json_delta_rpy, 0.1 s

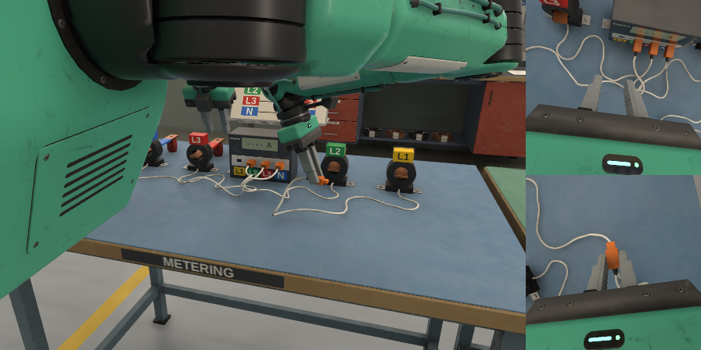R 576 -254 109, -9 -37 -93, -98 22 1, 17. L 680 1 174, 39 -3 -92, -5 -100 1, 33. Base. Camera -205 -348 419, 90 24 -37, 26 -97 -1

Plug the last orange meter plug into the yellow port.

{"right": {"position": {"x": 10.5, "y": 23.2, "z": 0.0}, "rotation": {"roll": -0.1, "pitch": 0.1, "yaw": 8.7}, "grip": 0.00}, "left": {"position": {"x": -7.7, "y": 26.4, "z": 6.2}, "rotation": {"roll": 0.0, "pitch": -0.3, "yaw": 0.0}, "grip": 0.36}}
